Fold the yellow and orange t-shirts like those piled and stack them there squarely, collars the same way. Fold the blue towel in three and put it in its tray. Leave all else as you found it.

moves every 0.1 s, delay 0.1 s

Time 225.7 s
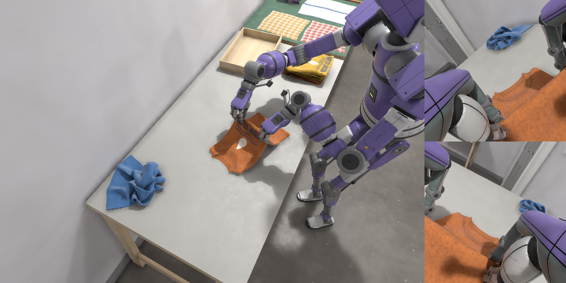C552 R534744476501599484437488423001t516536625i521552626m503552626r487548622e605711548 L557744450485599503584511553000t516462624i521448626m507447627r487453621e627722404

R498481498 L498481499498500502500
R498480499499500502500 L499480499498500502500
R499481499 L499480499
R499480499499500501500 L499480499499500501500
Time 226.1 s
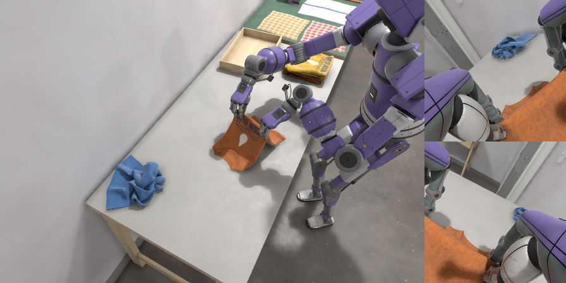C552 R533735475498598483437485424001t516536625i521552626m503552626r487548622e603709549 L556735450482598501584515553000t517462624i521448626m507448626r487453621e624720405

R499480499498500501500 L499480499498499502500
R499481499498500501500 L500480500
R499480500499500501500 L500480500499500501500
R499479500499500501500 L500480500499500501500
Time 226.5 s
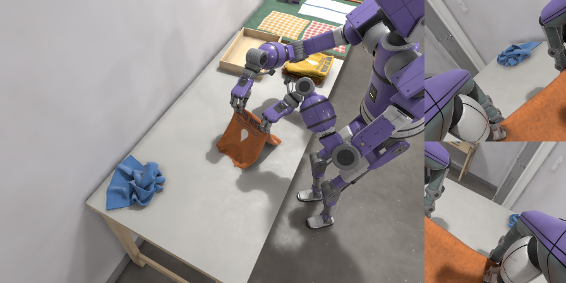C552 R533726475496598480438482424001t516536625i521552626m503552626r487548622e602707549 L556726449480598499583517553000t516461624i521447626m507447627r487453621e621717406

R500480500499500502500 L499479500499501501500e493496506
R500480500499500502500 L498478501499501502500e505514529
R500480500499502501500 L499481499498501501500e509518534
R501480501499504501500 L500483498498503501500e503508520
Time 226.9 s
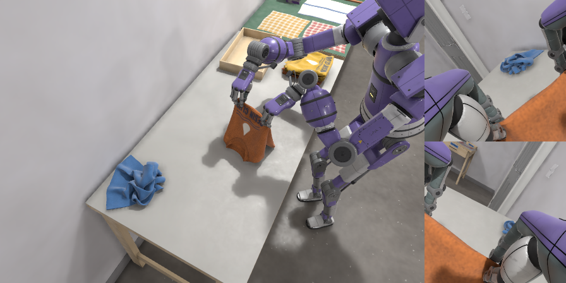C552 R533716475494598479437480425001t516536625i521552626m503552626r487548622e600704549 L555716449478598497583520551000t516462624i521448626m507447627r487453621e621720415

R502480501499505501500e498493506 L499481498498505502500e497499507
R503481501499506501500 L497481497499506501500e495496503
R503481502499506501500 L497481498499506501500e494495501
R504484503499505501500 L498484498499505501500e495495500
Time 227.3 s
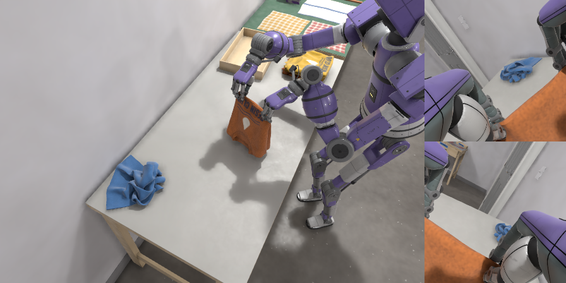C552 R534708475490597478432477431001t515536625i521552626m503552626r487548622e599701551 L554708448476597497587522544000t516462624i521448626m507447627r487453621e619719417

R503487503499504501500 L498487498499504501500e495496499
R502491502499503501500 L498491499500503501500
R501496501 L499496499
hold
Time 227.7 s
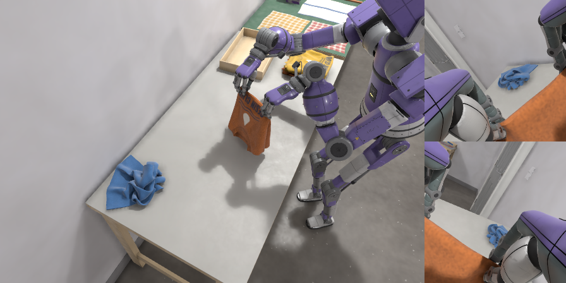C552 R535704476488597477429476434001t515536625i521552626m503552626r487548622e599701552 L553704448475597498589524540000t516462624i521448626m507447627r487453621e618718417

hold
hold
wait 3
R499499500500501500500 L498499500500501500500
R499497501500503500500 L495497500500503500500
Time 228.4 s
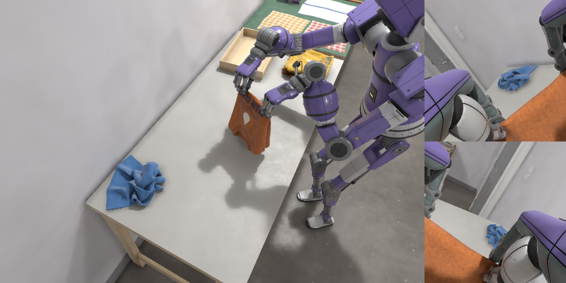C552 R534703476488597478428476435001t515536625i521552626m503552626r487548622e599701552 L553703448475597498589524539000t516462624i521448626m507447627r487453621e618718417

R498495501500505500500 L492495499499505501500
R497494502500506501500 L491494499500506501500
R497493502500508501500 L489493498500508501500e495492489
R496493502500509501500 L487493498500509501500e493488482
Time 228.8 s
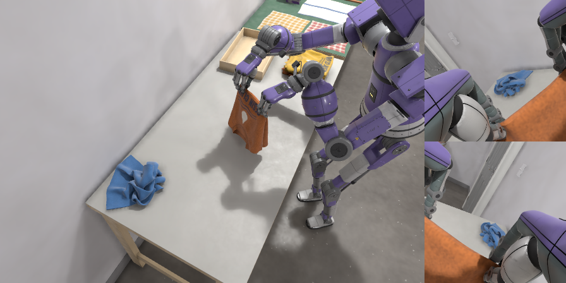C552 R533701477485597479423475441001t515536625i521552626m503552626r487548622e598700552 L549701447474596500592525531000t516462624i521448626m507447627r487453621e616715414

R496493501500508501500 L486493498500508501500e493486480
R496492502500508501500 L487493499500508501500e494486481
R496491503499509501500 L487492499500509501500e495488486
R497492502499509501500 L487492498500509501500t505457474
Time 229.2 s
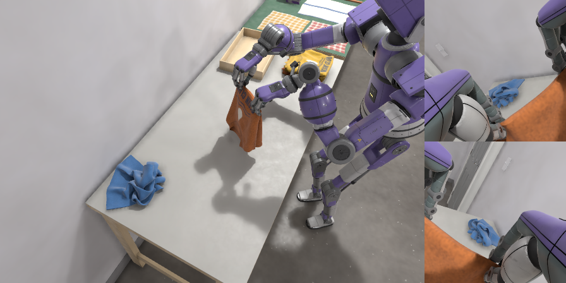C552 R531698478481596480416474452001t515536625i521552626m503552626r487548622e597699550 L543698447473596503595526519000t517462624i521448626m507447627r487453621e613710407

R497492502500509501500 L487492498500509501500
R496492502500508501500 L487492499500508501500
R496493502500508501500 L486492498500508501500
R496493502500508501500 L487492499500509502500
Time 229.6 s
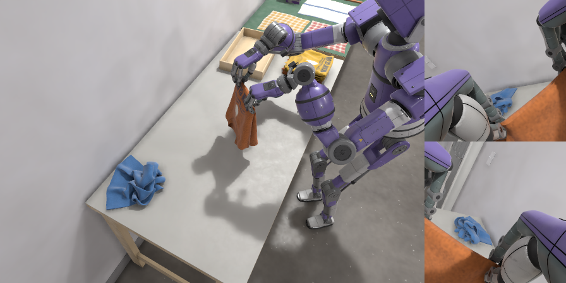C552 R530694479477596482411472463001t514536624i521552626m503552626r487548622e596698548 L537694446472596506596527507000t517461624i521448626m507447627r487453621e611706405

R497493502500508501500 L488492499500508502500
R497493501500507501500 L489493498500507501500
R498495501500506501500 L492495499500505501500
R498497501500504500500 L495497499500504501500
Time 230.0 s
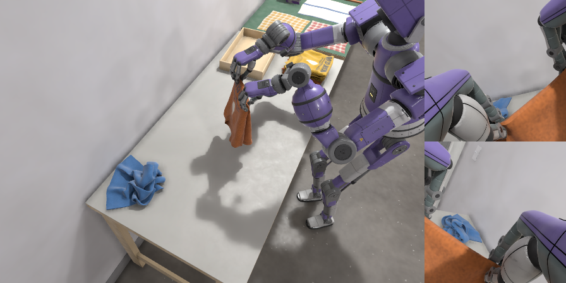C552 R528692480474595485408471473001t514536624i521552626m503552626r487548622e594697546 L533691446471595509596529496000t517461624i521447626m507447627r487453621e610704404

L497499499
hold
hold
hold
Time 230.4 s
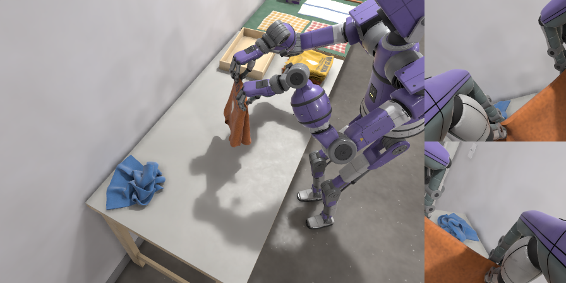C552 R528691480474596485408471474001t514536624i521552626m503552626r487548622e594697546 L532691446471595509595529495000t517461624i521447626m507447627r487453621e610704403

hold
B499499499
B497496496
B493492492
R501499502 B490488487
B486484482
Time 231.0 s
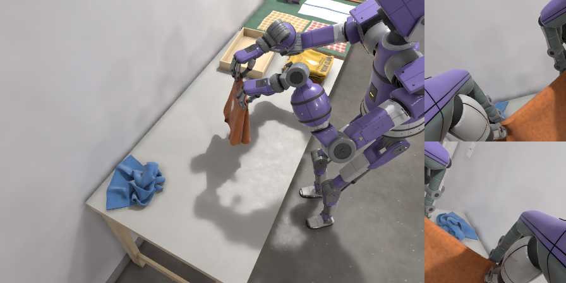C552 R529691485474596486407471475001t514536624i521552626m503552626r487548622e598697551 L533691451471595510595529493000t517461624i521447626m507447627r487453621e610704408

B483480478
B479477474
B476474471
B475472468
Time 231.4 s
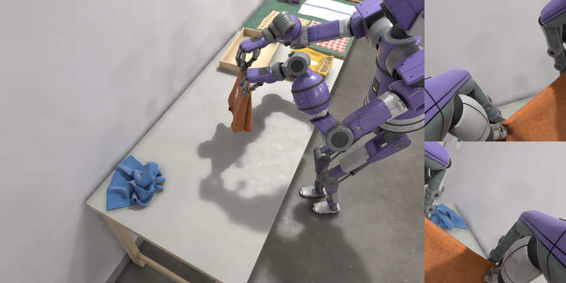C552 R539691508473596488406471483001t514536624i521552626m503552626r487548622e612697568 L540691474472595512594529485000t517461624i521447626m507448627r487453621e613704424

B473469465
B470467463
B468465461
Ri497471484 B467464459
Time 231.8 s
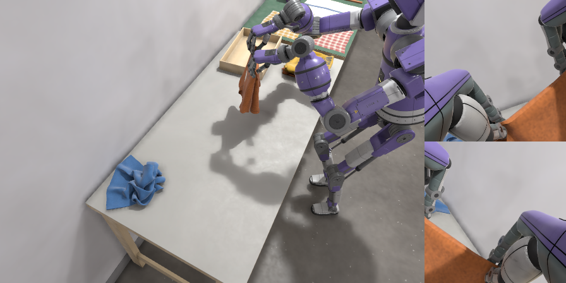C552 R552691535472596490405471492001t514536624i521552626m503552626r487548623e633697590 L549692500474595515593529476000t517461624i521447626m507448627r487453621e619704447

L501499500500500500500 B466463458
B466463458
B466463458
B467464459
